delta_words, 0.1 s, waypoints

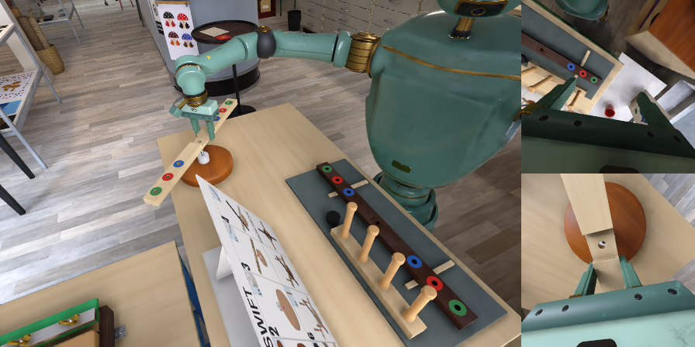R -209 511 737, 1 100 1, -94 1 33, 39. L 457 347 242, 0 100 0, 69 0 -72, 110. Base. Camera 625, -4 69 73, 100 5 0

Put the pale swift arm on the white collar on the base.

R left 1 down 2 tipaway 0 close 10 L right 1 B500500500
